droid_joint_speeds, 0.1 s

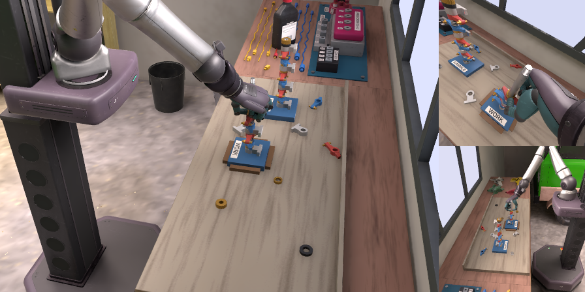R joints 48 48 53 123 39 -5 -65, 479 92 165, -10 33 -94, 96 28 0, 9, tips 17 29 107, 18 62 108, 6 44 68, -10 41 60, -21 40 54. Torso joints 704. Base. Camera 661 -987 864, -20 78 -59, 97 24 0

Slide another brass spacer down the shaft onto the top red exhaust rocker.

[0.00, 0.00, 0.00, 0.00, 0.00, 0.00, 0.00, 0.92, 0.000, 0.000, 0.000, 0.000, 0.000, 0.000, 0.000, 0.000, 0.000, 0.000, 0.000, 0.000, 0.000, 0.000, 0.000, 0.000, 0.000, 0.000, 0.00]
